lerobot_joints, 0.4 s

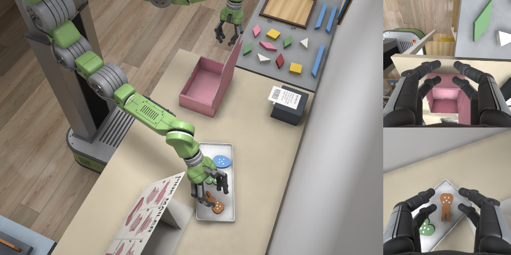R joints 17 14 59 24 15 -67 114, 729 -407 92, 59 -23 -77, -37 -93 -1, 45, tips 19 -31 147, 18 31 146, -18 31 147, -18 -31 147. L joints 15 -4 73 43 78 -154 -123, 523 259 111, 0 -21 -98, 100 2 0, 24, tips 18 20 146, 18 -20 147, -18 -20 147, -18 19 147. Torso joints 680. Base. Camera 801 -836 1179, -19 50 -85, 92 39 2
{"right_j1.pos": 16.9, "right_j2.pos": 13.9, "right_j3.pos": 58.9, "right_j4.pos": 24.1, "right_j5.pos": 15.3, "right_j6.pos": -67.4, "right_j7.pos": 114.1, "right_grip.pos": 36, "right_thumb_x.pos": 18.6, "right_thumb_y.pos": -30.9, "right_thumb_z.pos": 146.9, "right_index_x.pos": 18.4, "right_index_y.pos": 30.5, "right_index_z.pos": 146.5, "right_middle_x.pos": -18.4, "right_middle_y.pos": 30.9, "right_middle_z.pos": 146.7, "right_ring_x.pos": -18.4, "right_ring_y.pos": -30.8, "right_ring_z.pos": 146.6, "left_j1.pos": 14.6, "left_j2.pos": -3.9, "left_j3.pos": 73.4, "left_j4.pos": 43.3, "left_j5.pos": 78.3, "left_j6.pos": -154.2, "left_j7.pos": -123.0, "left_grip.pos": 19, "left_thumb_x.pos": 18.0, "left_thumb_y.pos": 19.9, "left_thumb_z.pos": 146.5, "left_index_x.pos": 18.4, "left_index_y.pos": -20.1, "left_index_z.pos": 146.8, "left_middle_x.pos": -18.4, "left_middle_y.pos": -19.9, "left_middle_z.pos": 146.7, "left_ring_x.pos": -18.4, "left_ring_y.pos": 19.3, "left_ring_z.pos": 146.9, "t1.pos": 679.7, "forward.pos": 0.0, "left.pos": 0.0, "turn_left.pos": 0.0}

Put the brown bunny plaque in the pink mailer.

{"right_j1.pos": 16.1, "right_j2.pos": 14.6, "right_j3.pos": 57.0, "right_j4.pos": 23.8, "right_j5.pos": 12.3, "right_j6.pos": -65.5, "right_j7.pos": 116.3, "right_grip.pos": 33, "right_thumb_x.pos": 18.5, "right_thumb_y.pos": -28.0, "right_thumb_z.pos": 145.9, "right_index_x.pos": 18.4, "right_index_y.pos": 27.6, "right_index_z.pos": 145.4, "right_middle_x.pos": -18.4, "right_middle_y.pos": 27.9, "right_middle_z.pos": 145.6, "right_ring_x.pos": -18.4, "right_ring_y.pos": -27.8, "right_ring_z.pos": 145.6, "left_j1.pos": 14.6, "left_j2.pos": -3.7, "left_j3.pos": 73.3, "left_j4.pos": 43.2, "left_j5.pos": 78.3, "left_j6.pos": -154.2, "left_j7.pos": -123.0, "left_grip.pos": 19, "left_thumb_x.pos": 18.0, "left_thumb_y.pos": 20.1, "left_thumb_z.pos": 146.8, "left_index_x.pos": 18.4, "left_index_y.pos": -20.4, "left_index_z.pos": 146.8, "left_middle_x.pos": -18.4, "left_middle_y.pos": -20.4, "left_middle_z.pos": 146.8, "left_ring_x.pos": -18.4, "left_ring_y.pos": 19.6, "left_ring_z.pos": 147.0, "t1.pos": 679.6, "forward.pos": -0.2, "left.pos": 0.0, "turn_left.pos": 0.0}
